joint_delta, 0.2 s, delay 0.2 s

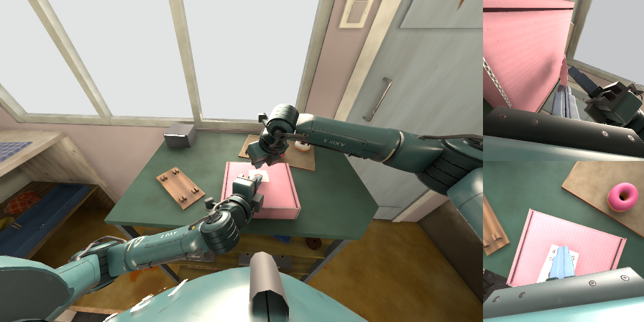R joints 85 22 -86 96 -109 75 40, 515 -1 118, 32 21 -92, 58 -82 1, 0. L joints 28 25 -66 129 -24 -71 -26, 442 -2 119, 91 -32 -26, 28 0 96, 0. Torso joints 386. Base. Head 6 41. Camera 113 9 482, 75 9 -66, 11 -99 0

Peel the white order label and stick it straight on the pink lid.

R500501500501499500500500 L499495497499497498499501 B500500500 E499500
